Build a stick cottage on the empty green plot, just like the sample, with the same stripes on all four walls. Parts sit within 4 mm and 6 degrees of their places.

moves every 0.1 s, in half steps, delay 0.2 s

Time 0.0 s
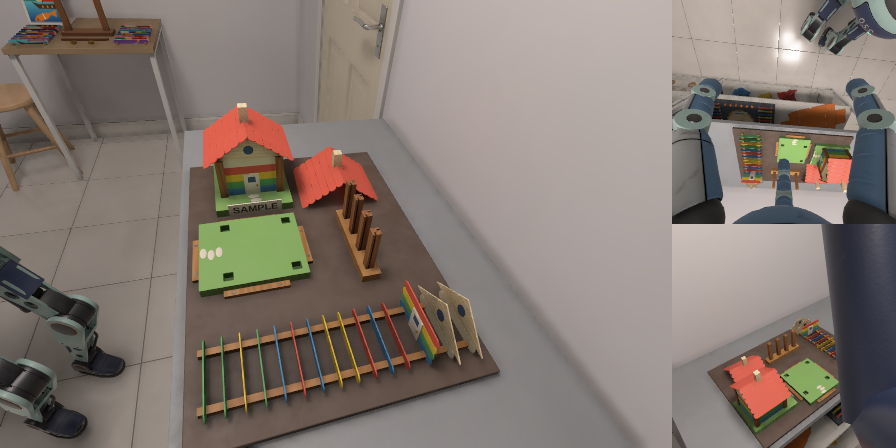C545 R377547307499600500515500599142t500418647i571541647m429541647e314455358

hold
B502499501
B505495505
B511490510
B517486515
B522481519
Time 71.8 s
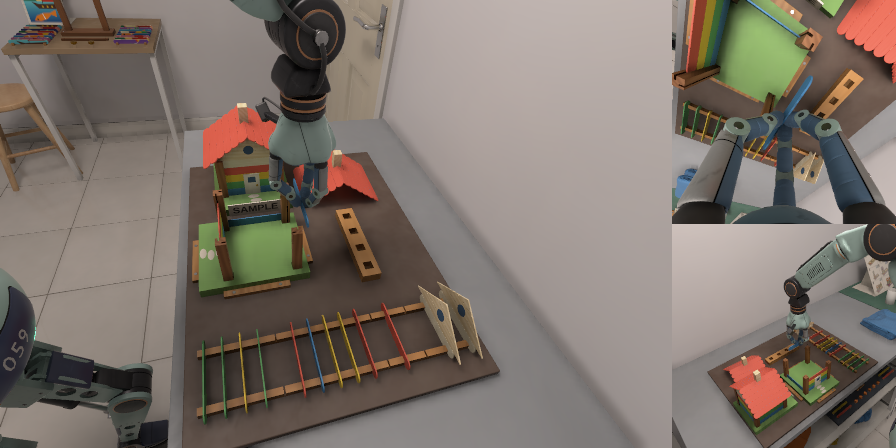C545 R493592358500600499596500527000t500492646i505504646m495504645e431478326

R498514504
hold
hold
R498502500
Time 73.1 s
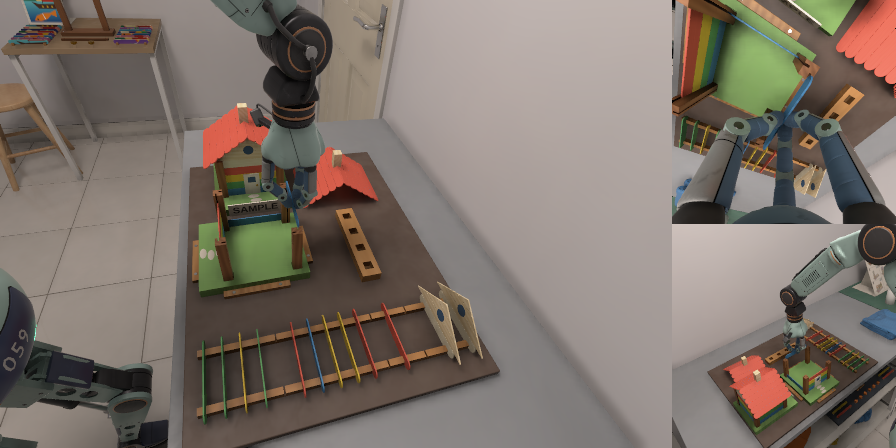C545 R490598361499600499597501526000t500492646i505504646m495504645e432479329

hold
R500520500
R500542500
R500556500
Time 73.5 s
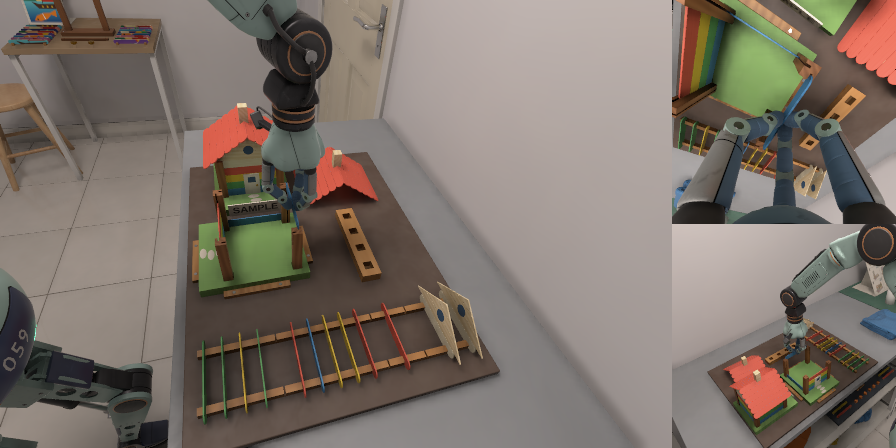C545 R490599361499600499597501526000t500492646i505504646m495504645e432480329

R500560500
R500560500
R500554500
R498542500
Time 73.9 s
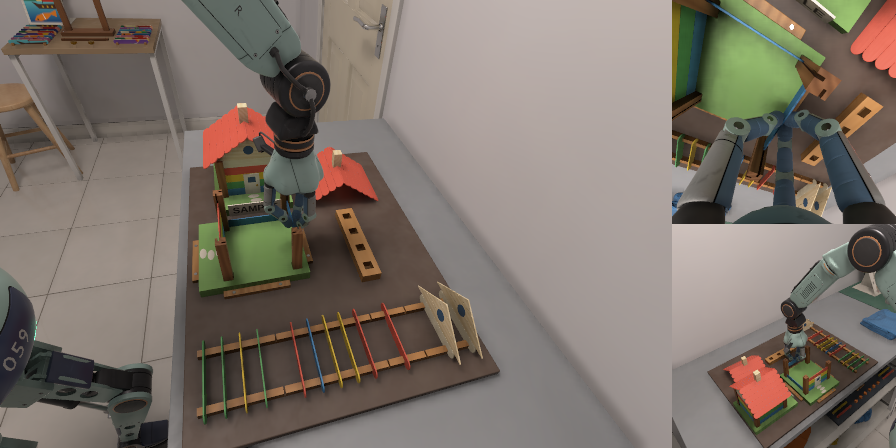C545 R490611361499600499597502526000t500492646i505504645m495504645e437485332

R498528500
R500514500
hold
hold
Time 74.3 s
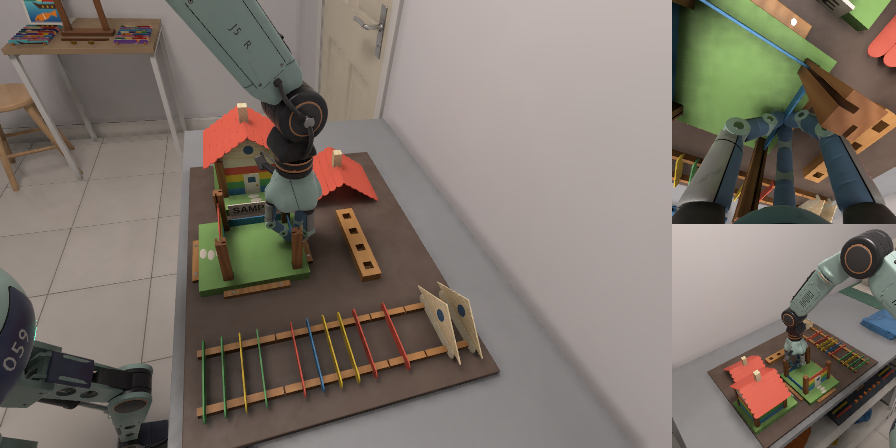C545 R490619361499600499597502526000t500492646i505504646m495504645e441490334

hold
Rt500513493i485491489m515490489
Rt500499500i499500500m501500500
Rt500498500i502501500m498501500
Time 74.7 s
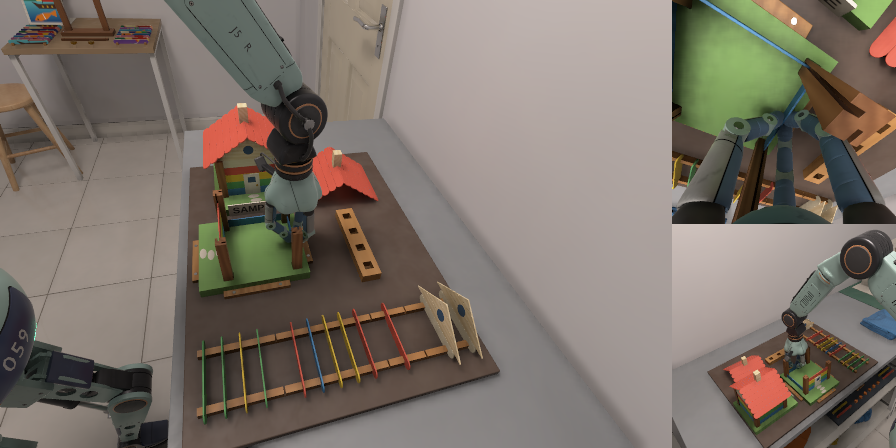C545 R490620361499600499597501526000t500492646i505504646m495504645e441491334

Rt500496500i503502500m497502500
Rt500495500i504502500m495502500
Rt500495499i504502500m495502500
Rt500498500m495501501
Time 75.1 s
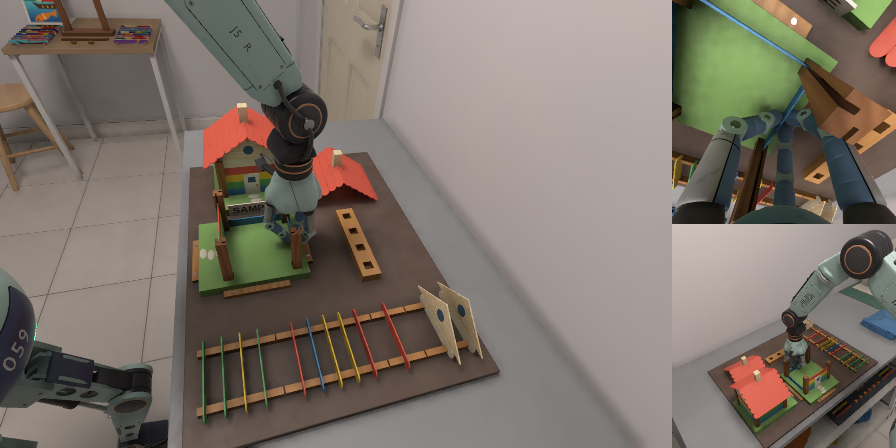C545 R490620361499600499597501526005t500488647i508506646m493506646e441491334

Ri503501500
hold
hold
R500468500
R500434500
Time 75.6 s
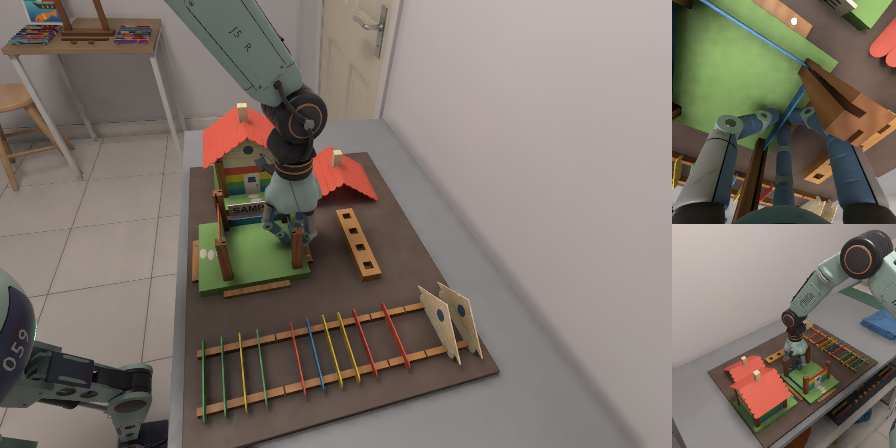C545 R490620361499600499597501526013t500485646i512508646m488507647e441491334

R500400500
R502388492
R512410457
R520446417
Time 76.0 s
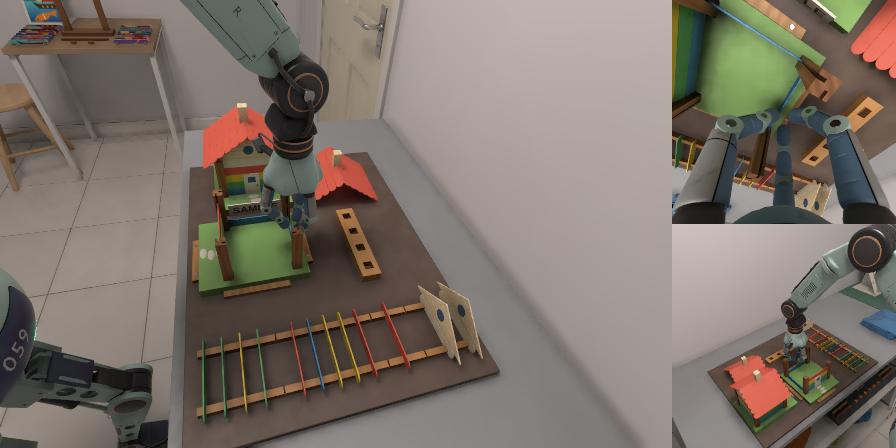C545 R490607361499600499597501526013t500485646i513508646m487507647e435483331

R527478391500500500500
R530496379
R530504373
R530510373498498500500
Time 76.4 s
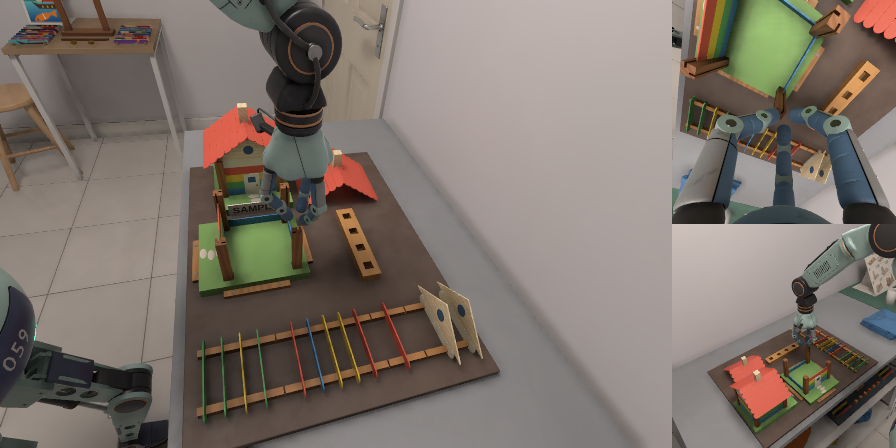C545 R494593346499600499597501526013t500485646i513508646m487507647e431476321

R530522379
R527540387
R520572419500500498500
R512598455
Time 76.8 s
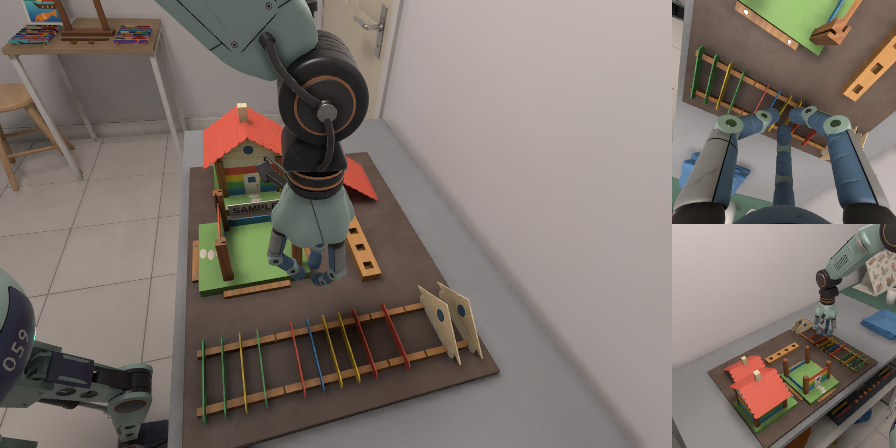C545 R501597315499600500596501527013t500485646i513508646m487507647e436478308

R505594482
R500576498
R498556502
R498542502
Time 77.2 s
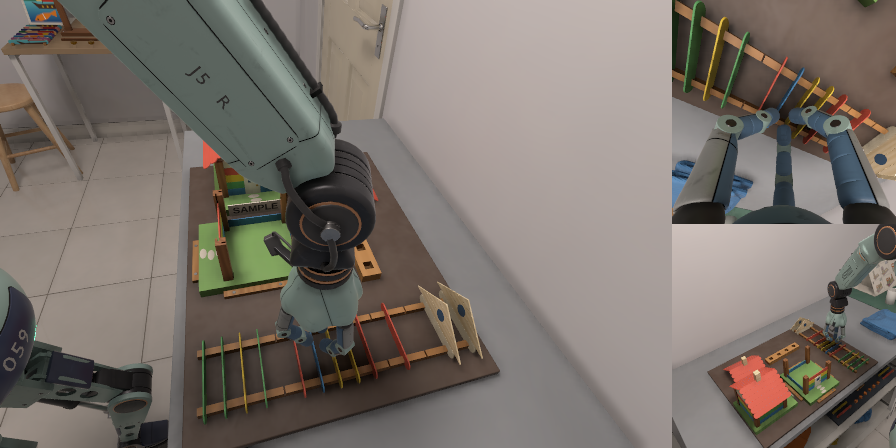C545 R503613306499600500596501527013t500485646i513508646m487507647e445486306

R500522500
R500508500
hold
hold
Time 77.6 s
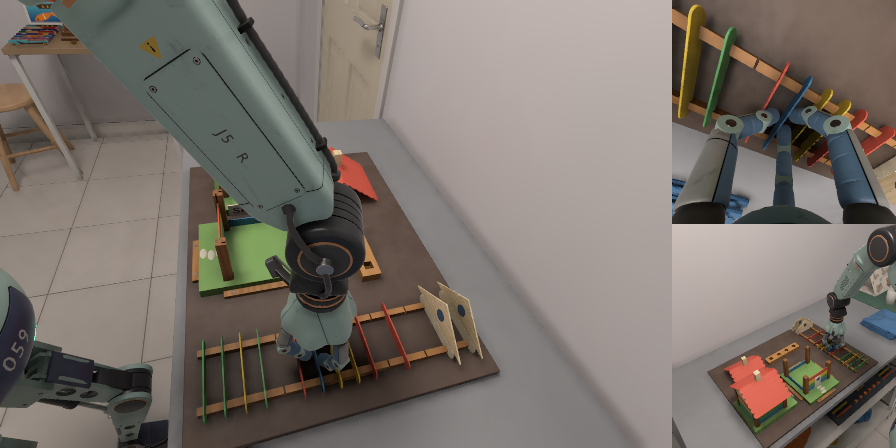C545 R503623306500600500596500527013t500485646i513508646m487507647e449491306

hold
hold
Rt500505500i497498500m504498500
hold
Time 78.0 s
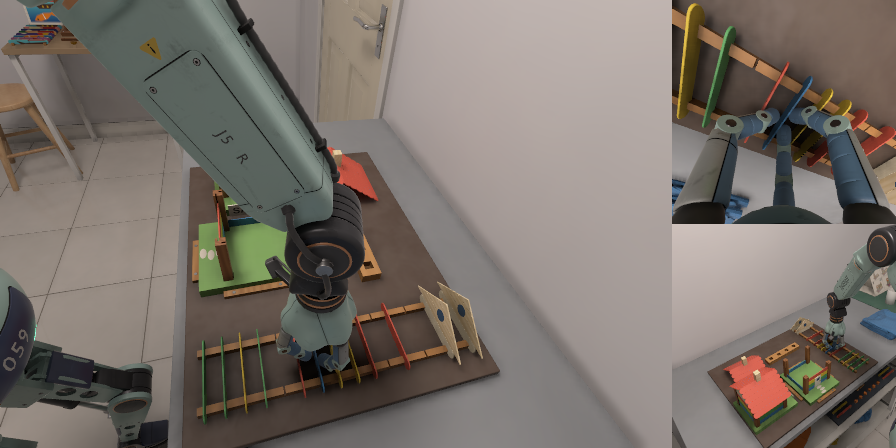C545 R503623306500600500596500527013t500485646i513508646m487507647e449491306

Rt500505500i496498500m505497500
Rt500505500i496498500m505497500
Rt500500499i496498500m501499499
Rt500499499i496497500
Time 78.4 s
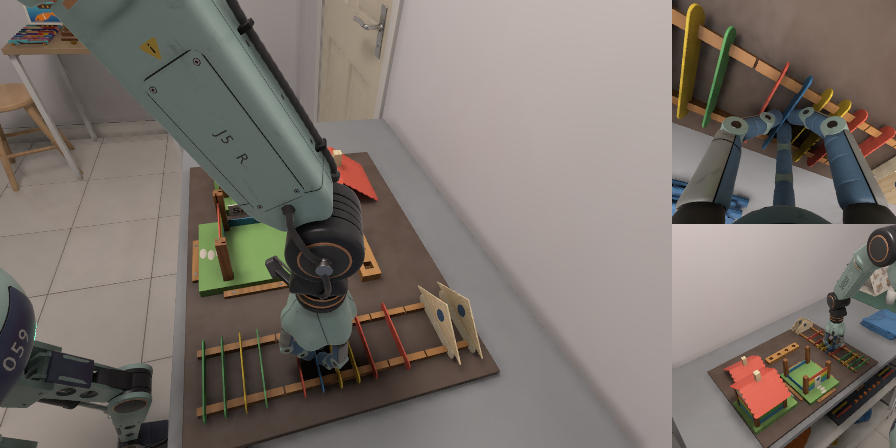C545 R503623306500600500596500527006t500489647i511506646m491506647e449491306

Ri496497500
Rt500504498i496497497m505497497
Rt500514494i485491489m517490490
Rt500522487i476485479m526484480
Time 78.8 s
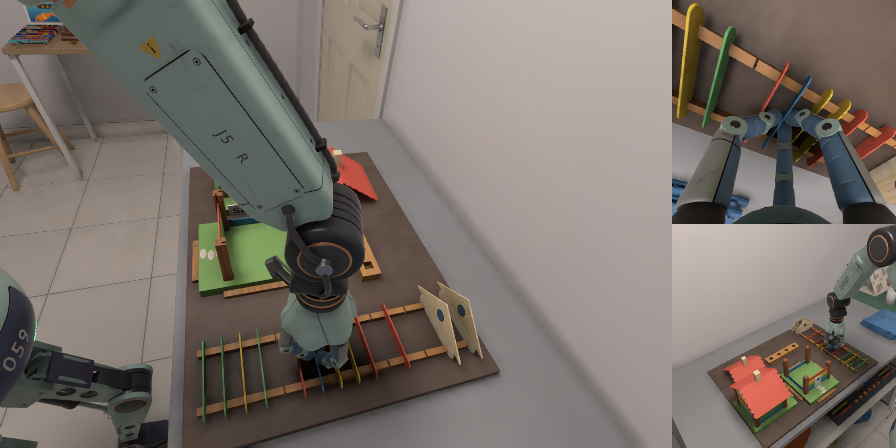C545 R503623306500600500596500527004t500489647i507505647m492505646e449491306

R500498500t500524484i472483475m528483475
R500482500
R500460500t500523485
R500432500i473484476
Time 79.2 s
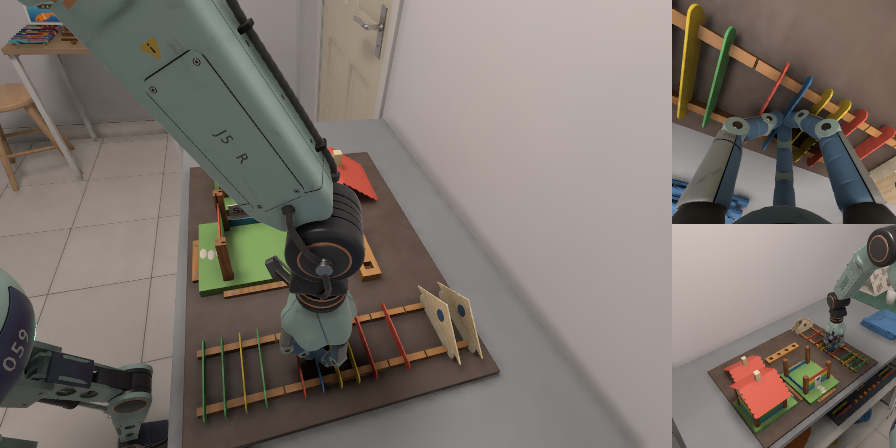C545 R503623306500600500596500527000t500492646i505504645m495504645e449491306

R500410502
R496404508500492500500m527483476
R491412514498482502500
R487436521498472502500
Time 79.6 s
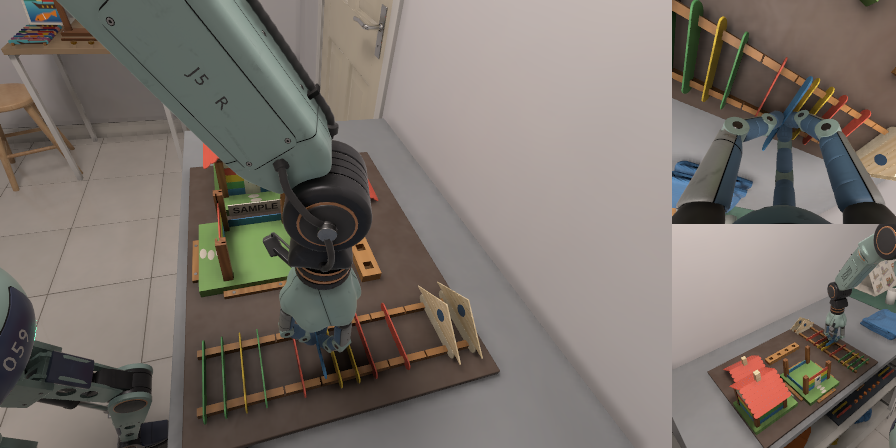C545 R503609307500600500596500527000t500492645i505504645m495504645e442483306

R483460527500466500500
R481476529500464502500
R481484529500462502500
R481490529500462500500
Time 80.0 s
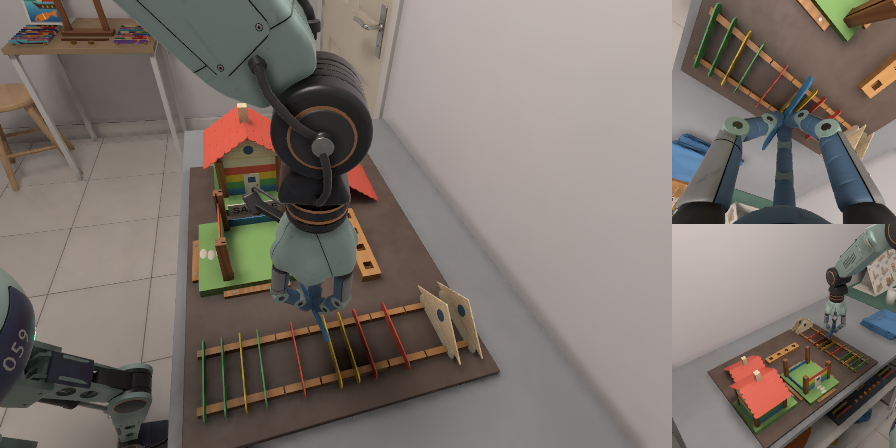C545 R500594311501600499589500545000t500492645i505504645m495504645e433475307

R481494529500462500500
R479496529500462502500
R481498529500464502500
R481500531500464500500
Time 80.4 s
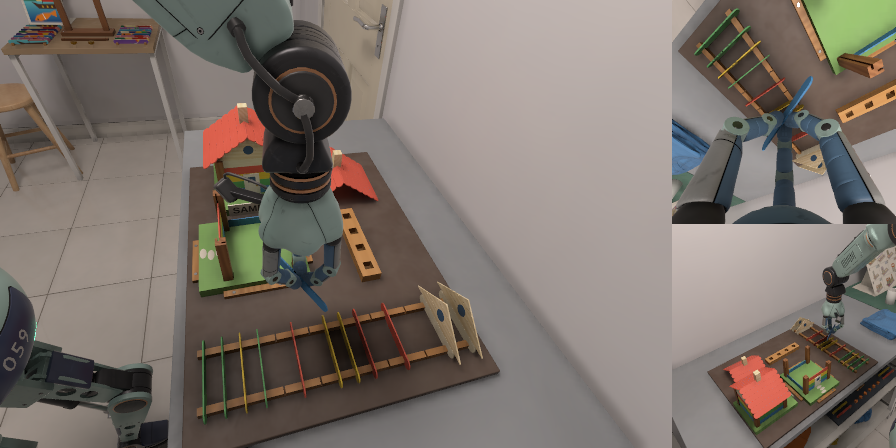C545 R496592317500600499573501569000t500492645i505504645m495504645e429473310

R479502529500462500500
R479500529500462500500
R481500529500464502500
R481500529500462502500
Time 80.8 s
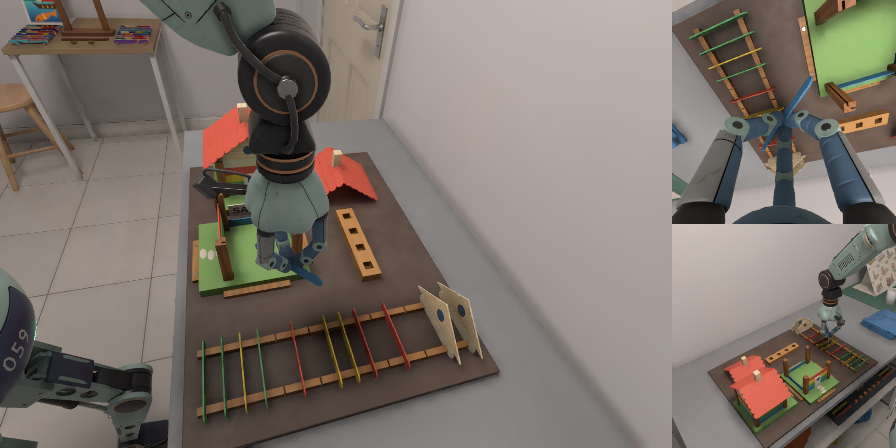C545 R491592324500600499547501588000t500492645i505504645m495504645e426471313

R481502529500462500500
R479502529500464500500
R479502529500462500500
R481500531500462500500
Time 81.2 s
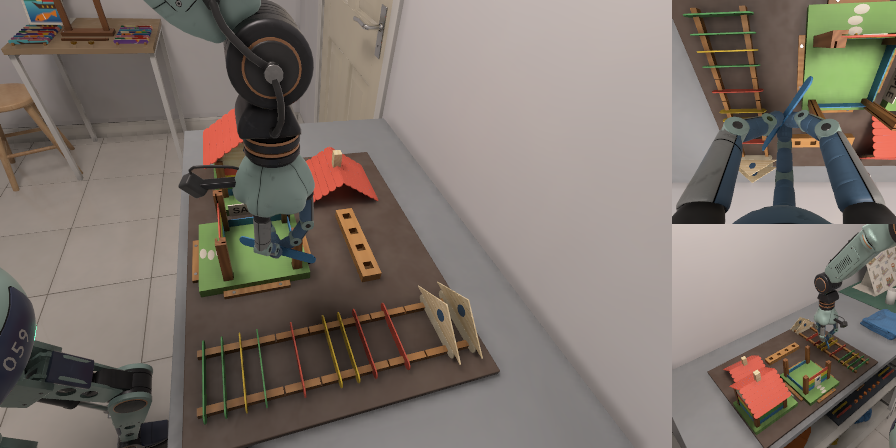C545 R486592331500600498521502598000t500492645i505504645m495504645e424470315

R481500531500462502500
R479502529500464502500
R479504529502464500500
R485514521502472500500
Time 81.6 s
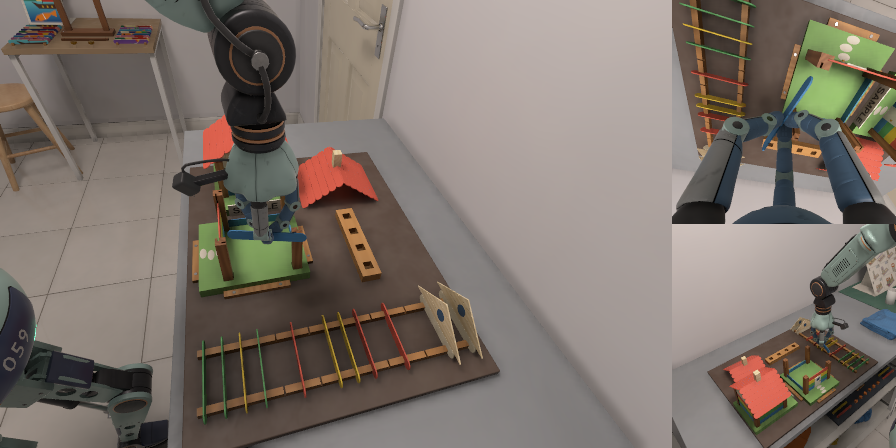C545 R482592337500600498496502600000t500492645i505504645m495504645e422469317

R489526516500480500500
R496522508500490500500
hold
hold
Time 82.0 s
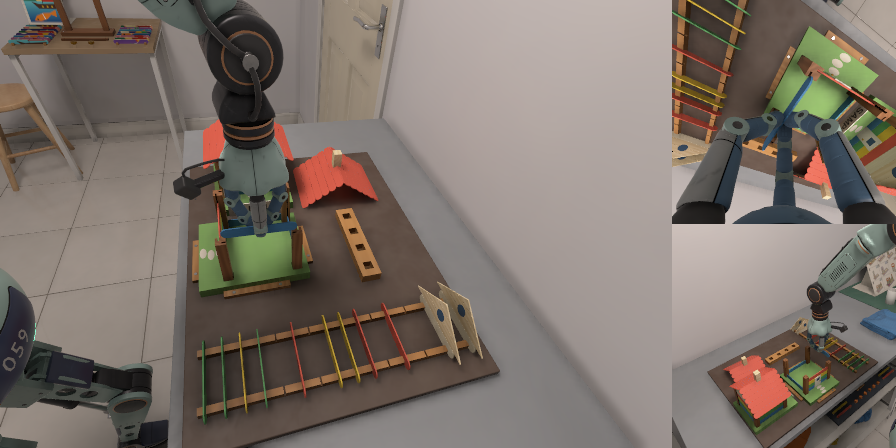C545 R479595342500600499474501597000t500492645i505504645m495504645e423470319

hold
R498502500
R498506502
R498506502
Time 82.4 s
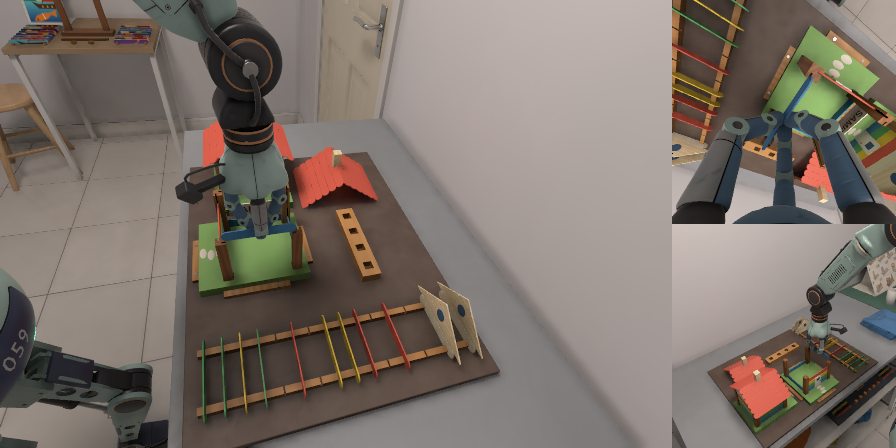C545 R479596342500600499473501596000t500492645i505504645m495504645e423470319

R500506502
R500508500
R500510500
hold
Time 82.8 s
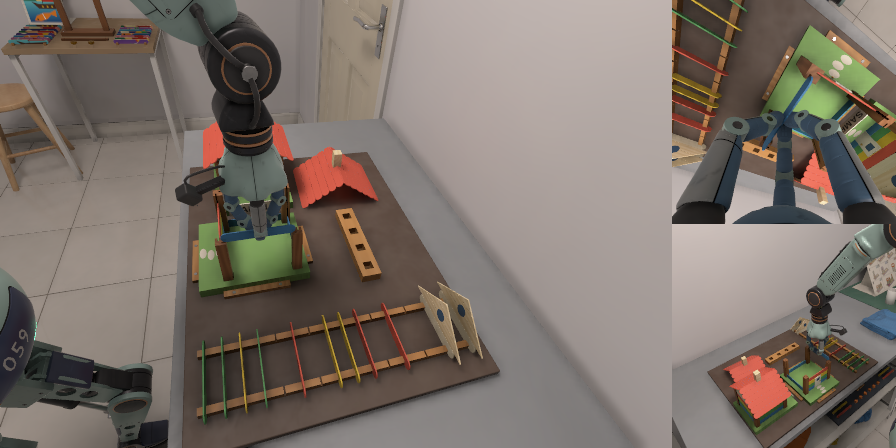C545 R478597342500600499473501596000t500492645i505504645m495504645e424471320

hold
R500500500
hold
R500504500
R500520500
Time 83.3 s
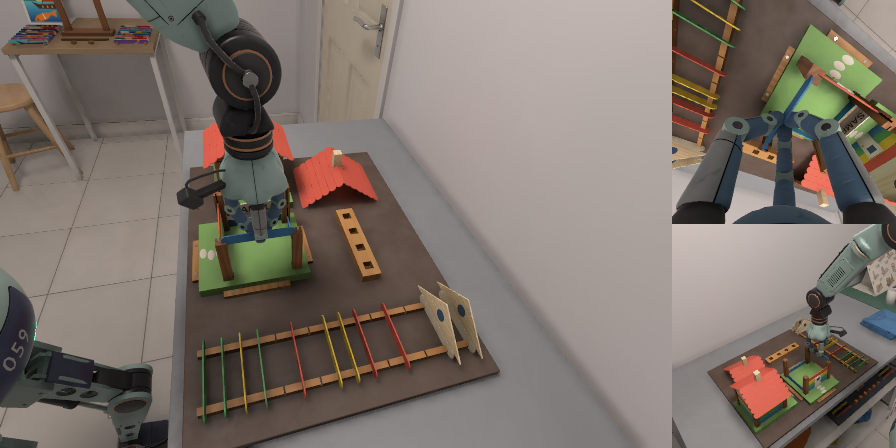C545 R478598342500600499473501596000t500492645i505504645m495504645e424471320

R500540500
R500554500
R500558500
R500558500
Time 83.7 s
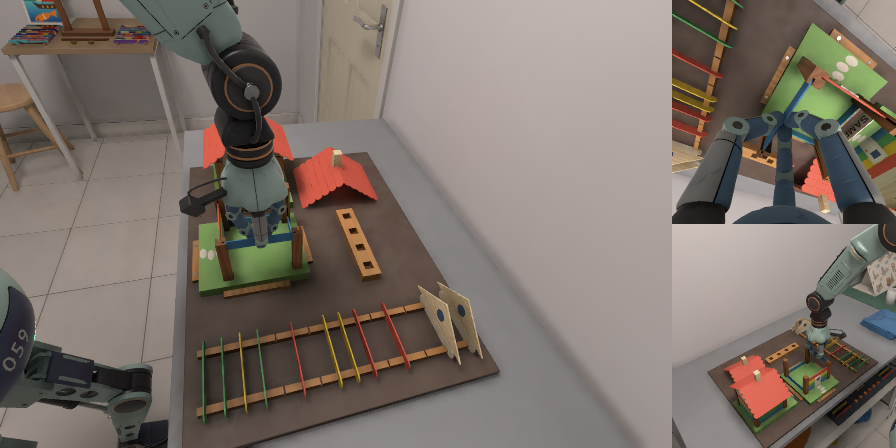C545 R478604342500600499473501596000t500492645i505504645m495504645e429475322

R498556500
R500544500
R500530500
R500512500
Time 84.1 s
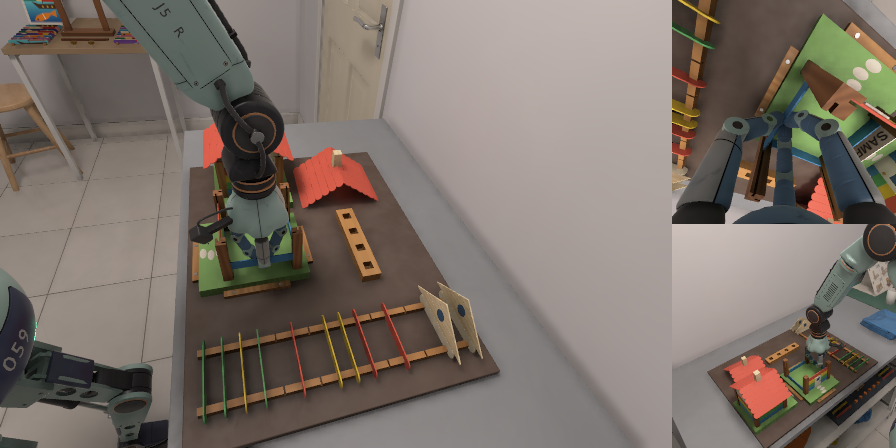C545 R478615342500600499473501596000t500492645i505504645m495504645e434480324

hold
R500500500
hold
Rt500517489i479487483m521487483
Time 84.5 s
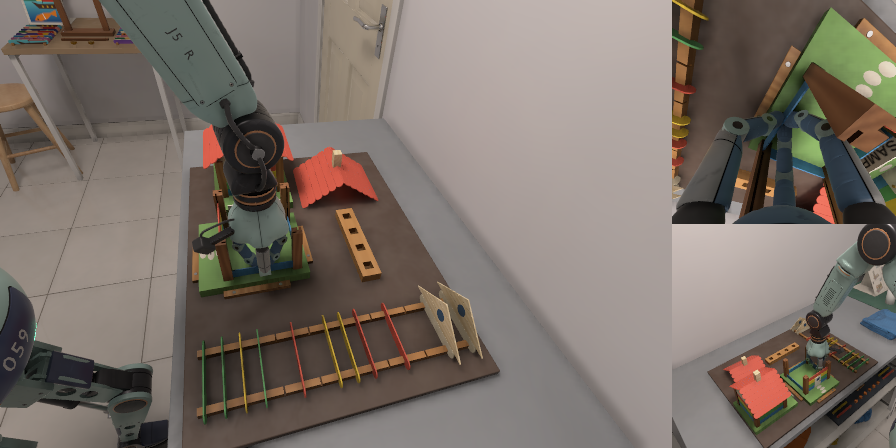C545 R478619342500600499473501596000t500492645i505504645m495504645e437482325

Rt500506497i492495495m508495495
Rt500499500i501500500m499500500
Rt500497500i503502500m497502500
Rt500496500i503502500m497502500
hold
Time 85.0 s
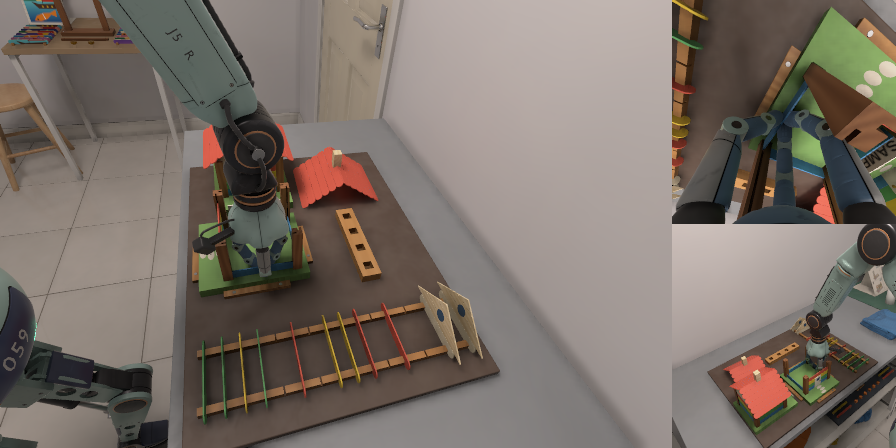C545 R478619342500600499473501596001t500490646i507505646m494505646e437482325

hold
Ri503501500m497501500
Ri503501500
Rt500499501i503501501m497501501
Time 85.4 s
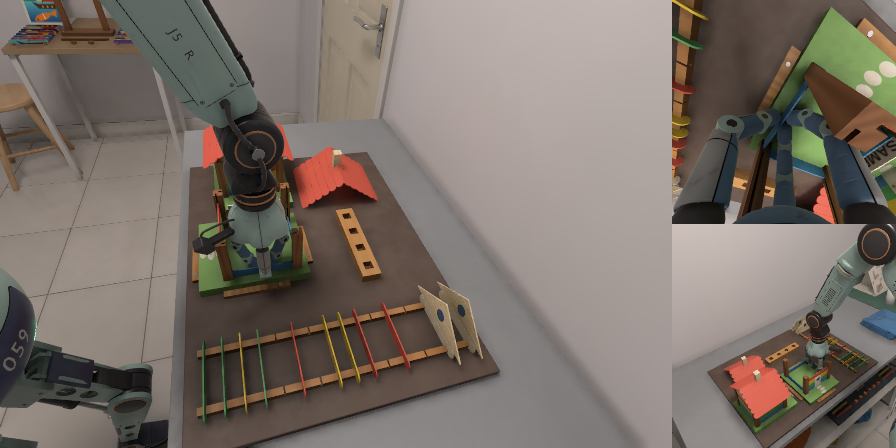C545 R478619342500600499473501596008t500486646i509506646m491506645e437482325

hold
Rm498501501
Ri501500500
R500494500
R500470500
R500438500
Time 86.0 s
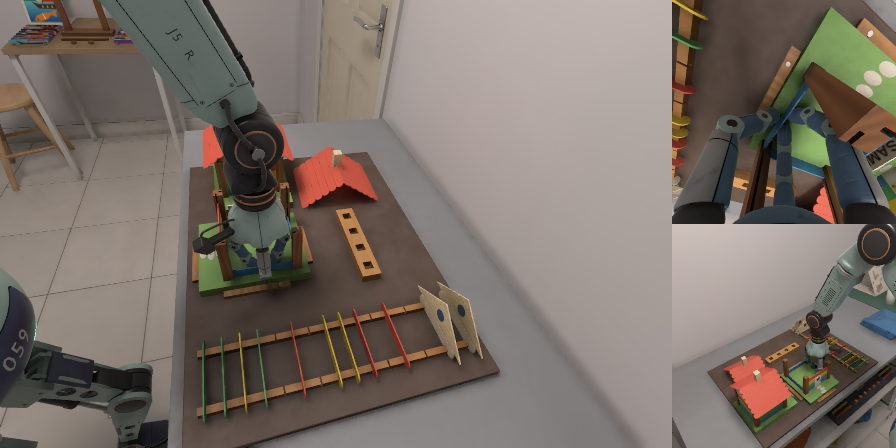C545 R478619342500600499473501596013t500485647i512507647m488508646e437482325

R500406500
R498390494500506500500
R490410465500534500500
R481442431500566502500
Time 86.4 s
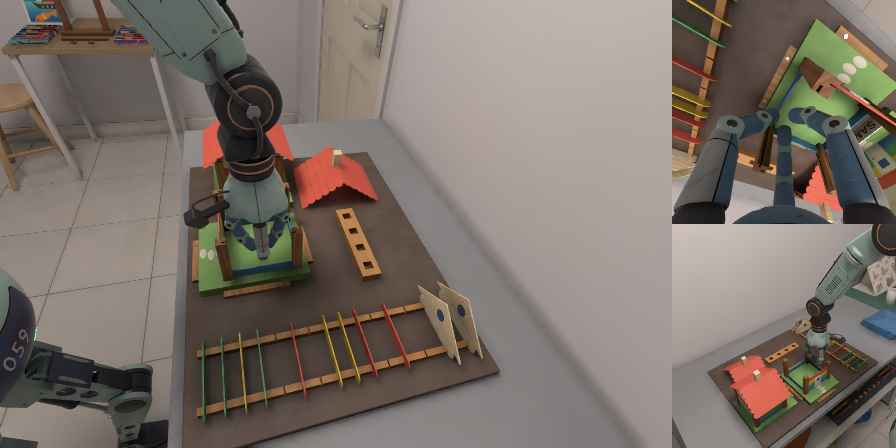C545 R478604342501600499474501596013t500485647i513507647m487508646e429475322

R476474409500588502500
R473496397500598500500
R471506393500604500500
R471510393500606500500
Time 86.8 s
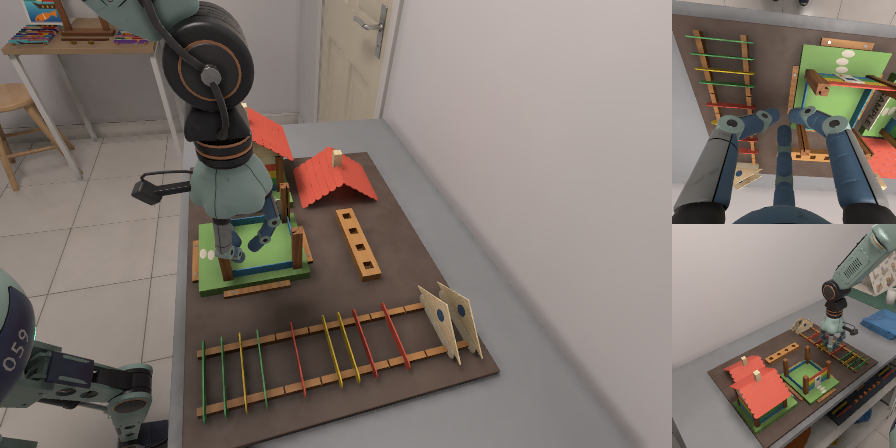C545 R474593327500600499525501597013t500485647i513507647m487508646e418466313

R471524395500604500500
R472542401500596500500
R479574429498568500500
R490598461498538502500
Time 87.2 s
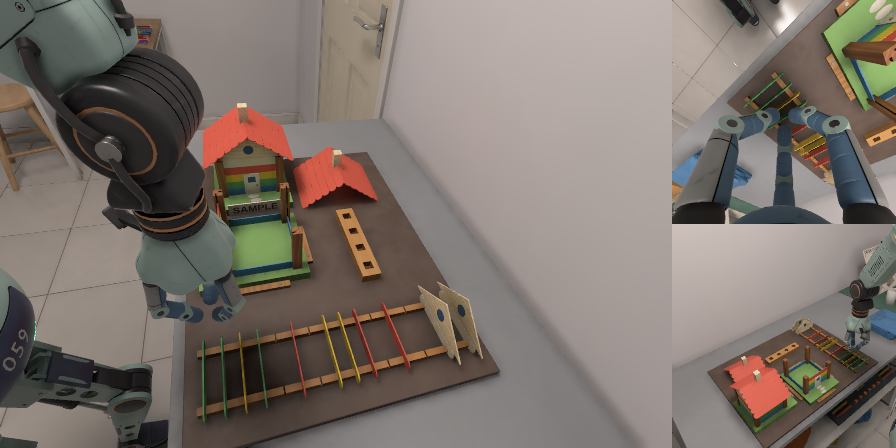C545 R467598301500600500590500543013t500485647i513507647m487508646e416464304

R497592486
R498574496498504500500
R498554500498500498500
R498540502
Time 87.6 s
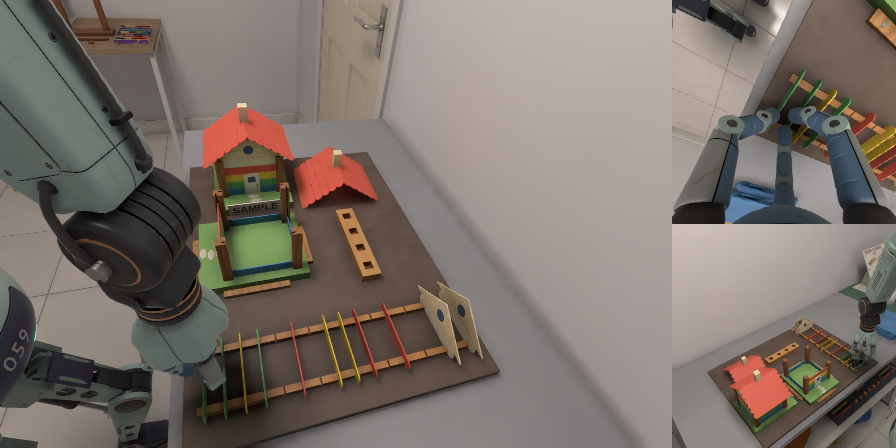C545 R465615296499600500596501527013t500485647i513507647m487508646e429472301

R500522502
R500508500
hold
hold
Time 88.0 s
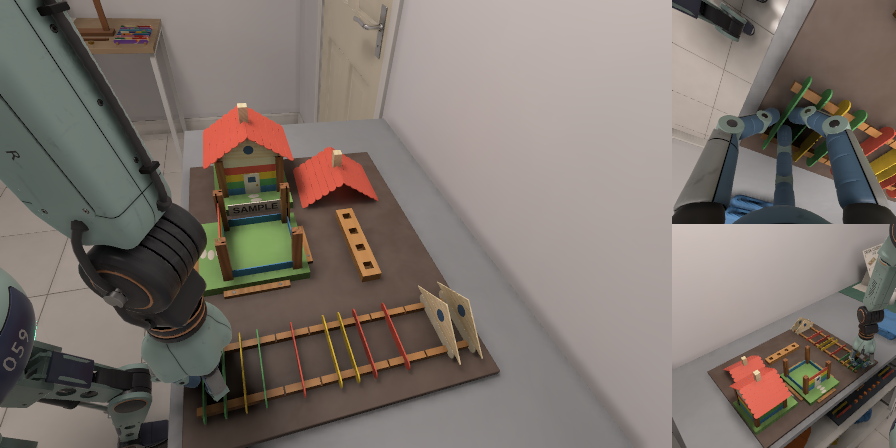C545 R465623296500600499596501527013t500485647i513507647m487508646e436477301

Rt500506500i496498500m504497500
hold
Rt500506500i496498500m504497500
Rt500502500i495497500m505497500
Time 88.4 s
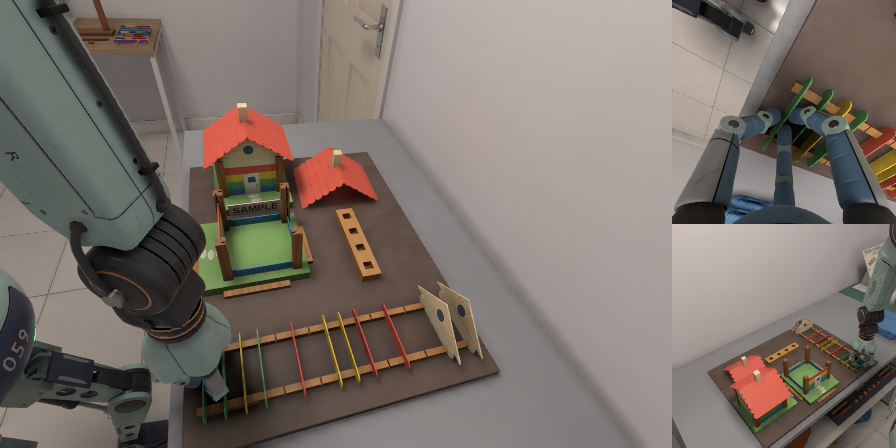C545 R465623296500600499596500527009t500488647i511507647m489507647e436478301

Rt500501499i500499500
Rm505496499
Rt500508497i493495496m507495496
Rt500518491i480488487m517489487
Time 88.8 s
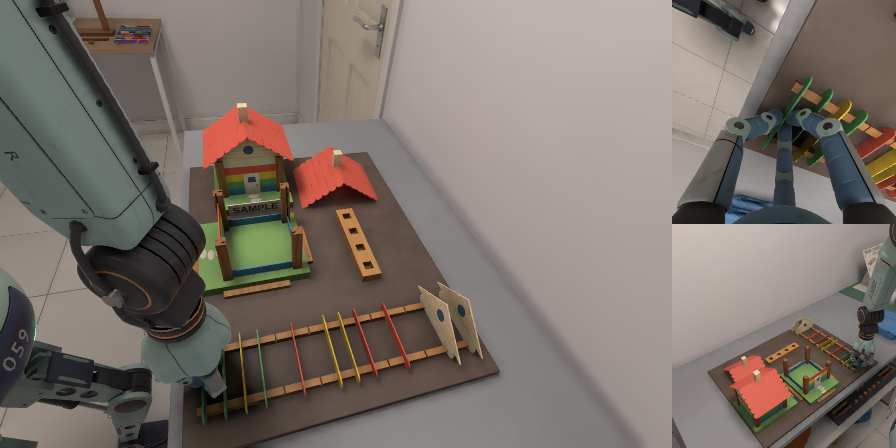C545 R465622296500600499596500527004t500490648i509506647m492505648e436478301

Rt500525484i471483477m526484477
Rt500526482i472482475m528482474
R502496500i472483475
R502480500
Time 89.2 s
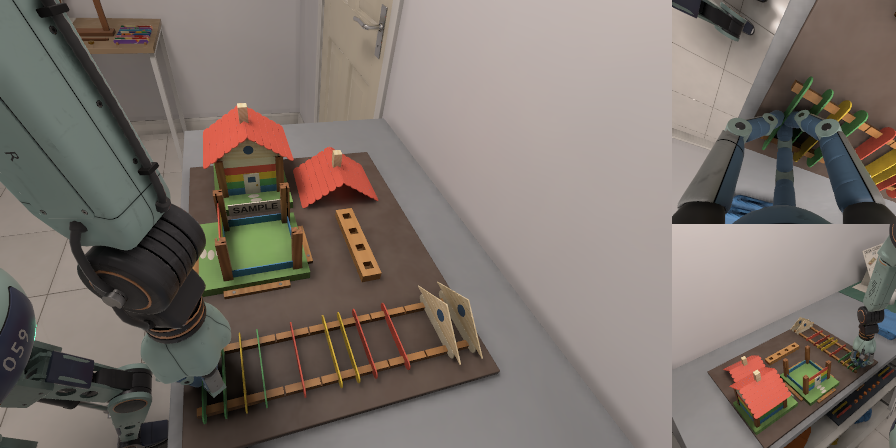C545 R465623296500600499596500527000t500492647i505504646m495504646e436478301

R502456500
R500428502t500525483
R500406504
R499400514500492500500
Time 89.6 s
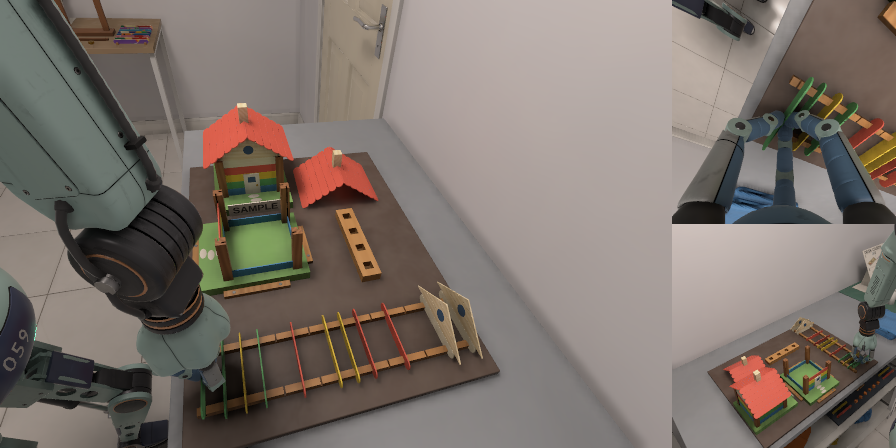C545 R465616296500600499596500527000t500493646i505505646m495504646e432474301

R501404528500482502500
R504432546500472502500
R505460558500466502500
R505480564500462502500
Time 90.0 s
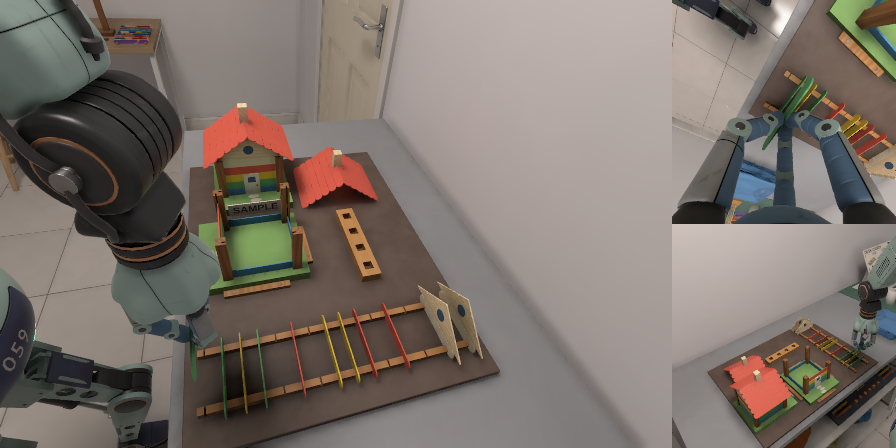C545 R465595300500600499593500536000t500493646i505505646m495504646e415463303

R503490564502462500500
R503496564502462500500
R505500564500462500500
R505502564500462500500
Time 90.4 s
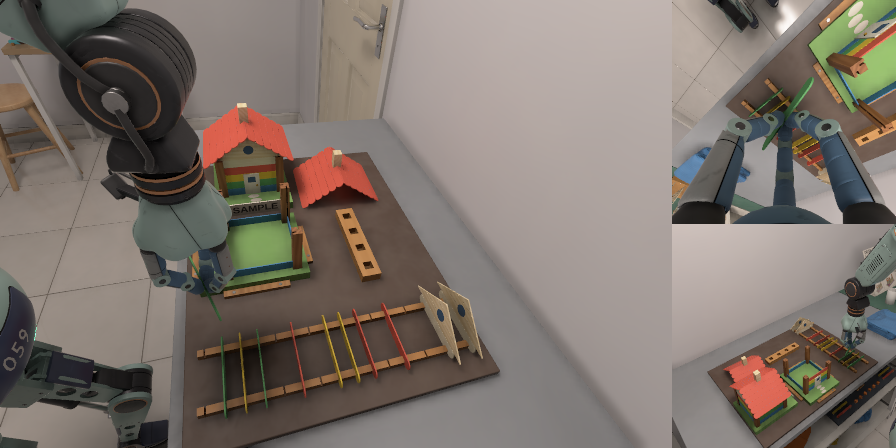C545 R466591314500600499580500561000t500493646i505505646m495504646e410462307

R503502564502462502500
R503502564502462502500
R503502564500462500500
R505500564500462500500
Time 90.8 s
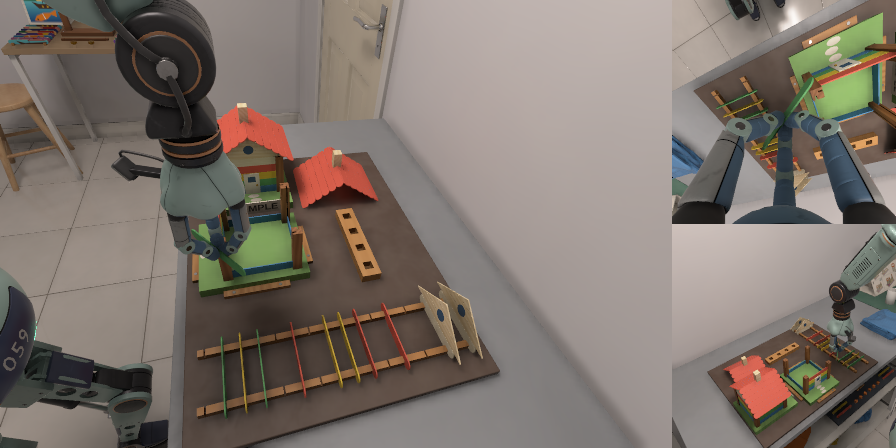C545 R467591328500600499559501581000t500493646i505505646m495504646e412463312

R503500564502462500500
R503502562502462500500
R503502562500462500500
R503500564500462500500
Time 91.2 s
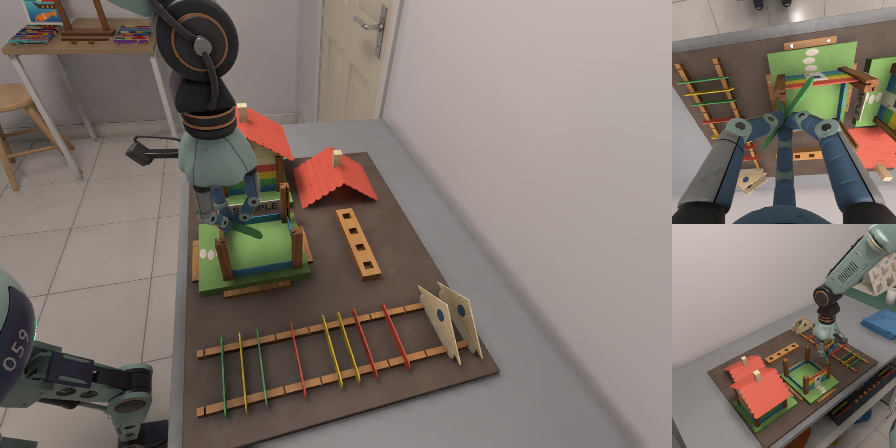C545 R468592342500600498533501594000t500493646i505505646m495504646e414465317

R505500564502464500500
R505500564502464500500
R503502564500462500500
R503502562500462500500
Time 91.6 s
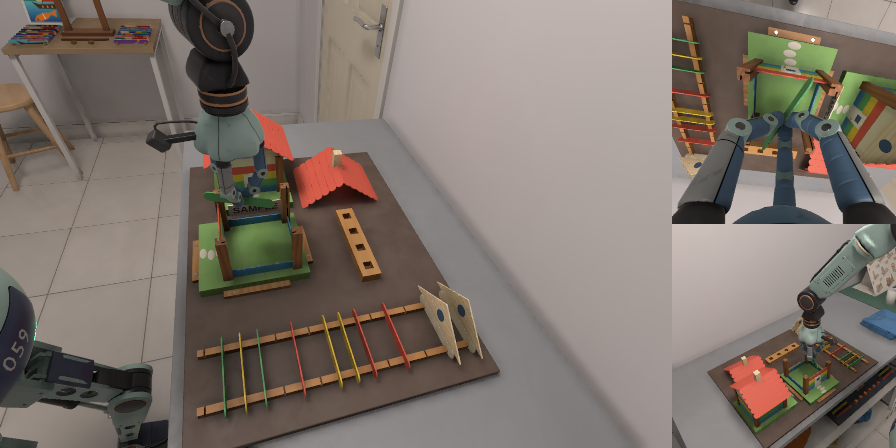C545 R469592358500600498501502600000t500493646i505505646m495504646e417468324

R503506560500464500500
R502516544502474500500
R501526526502484500500
R501520512
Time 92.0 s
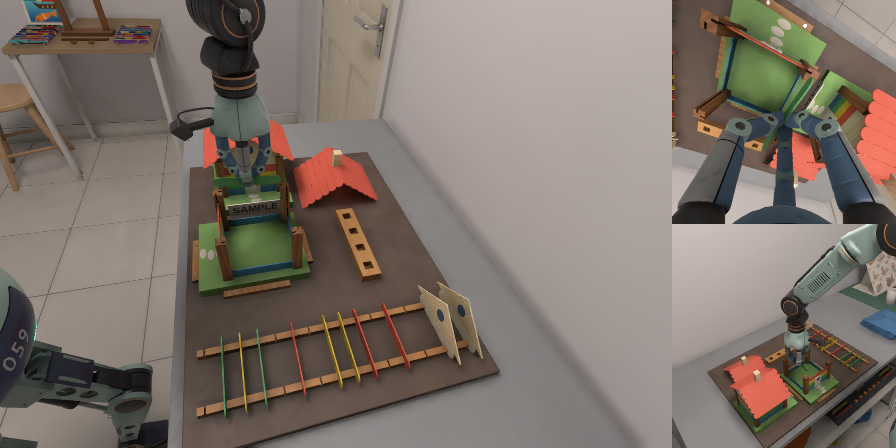C545 R470593370501600498478502597000t500493646i505505646m495504646e419471330

R500506504500498500500
hold
hold
R502504498
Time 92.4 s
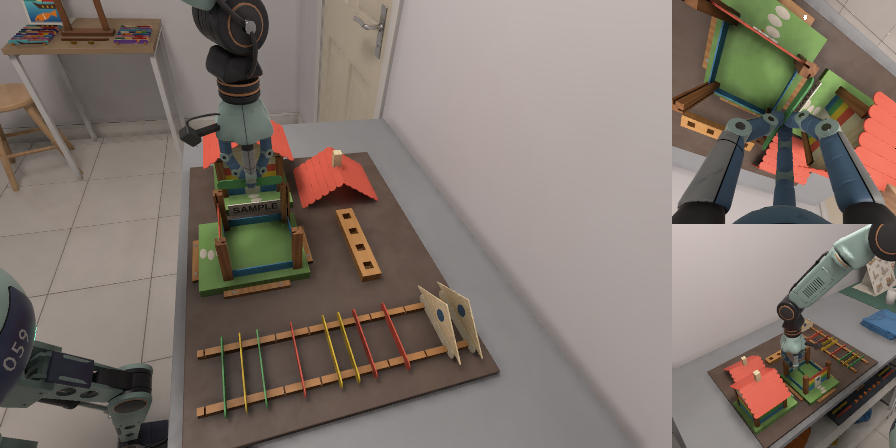C545 R470596372501600498472502596000t500493646i505505646m495504646e421473332

R502508500
R500508500500498500500
R500506502
R500508502
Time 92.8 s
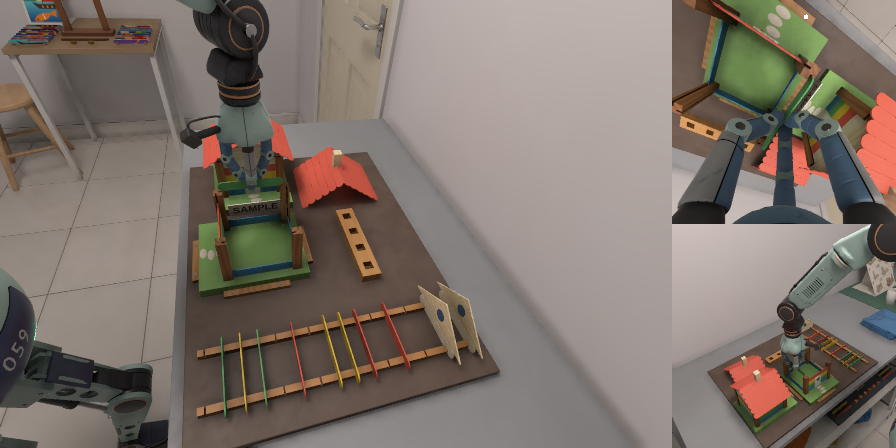C545 R470597372500600498472502596000t500493646i505505646m495504646e422473333

R500510500
hold
hold
hold
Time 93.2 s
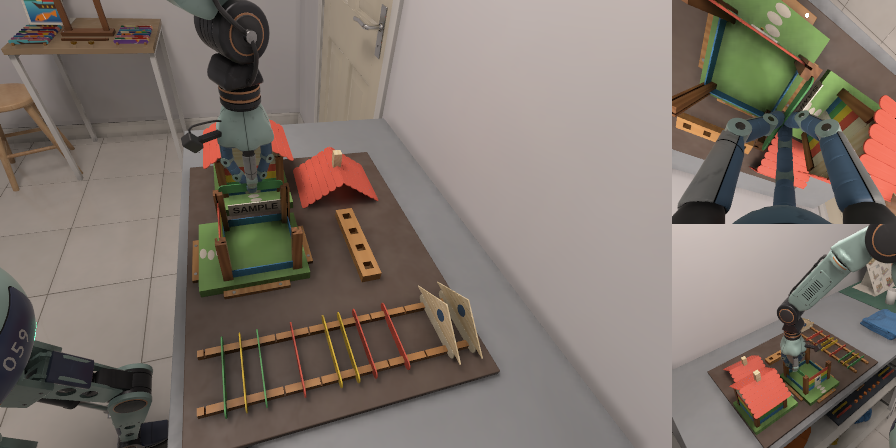C545 R470599372500600498472502596000t500493646i505505646m495504646e422474333

R500522500
R500548500
R500562502
R500560502
R500548500
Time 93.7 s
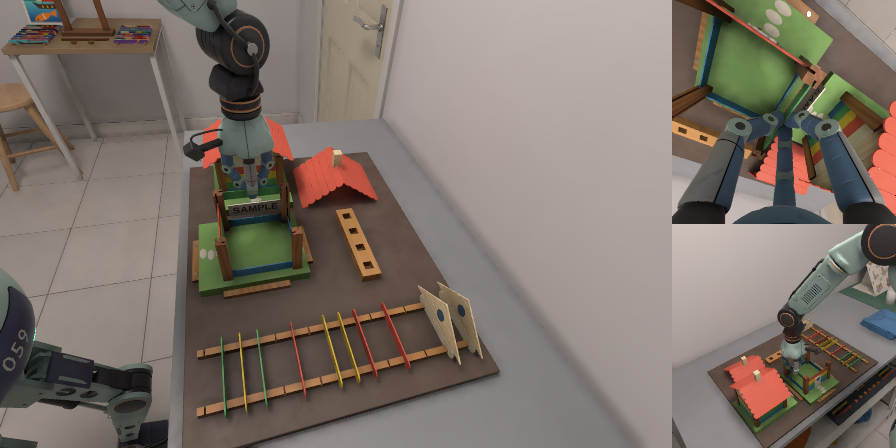C545 R470604372500600498472502596000t500493646i505505646m495504646e425477335

R500534498
R500516500
R500504500
hold
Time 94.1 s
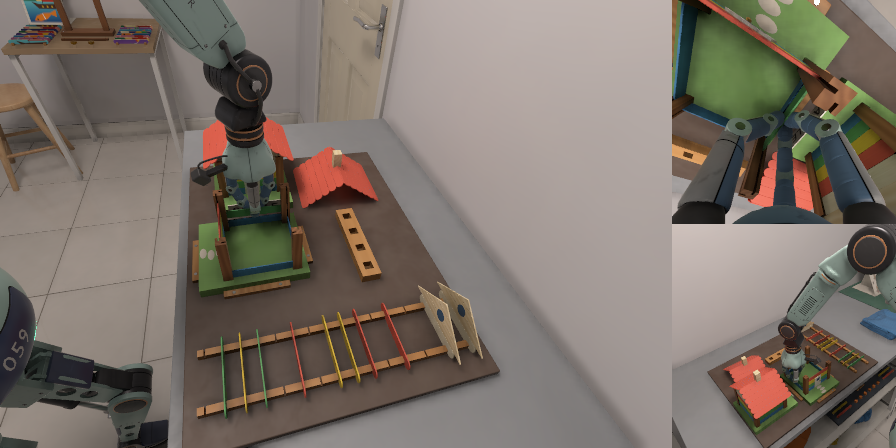C545 R470615372500600498472502596000t500493646i505505646m495504646e430482339

hold
Rt500524484i474483477m527483476
Rt500512493i486491490m514491490
Rt500499500i500500501m500500501
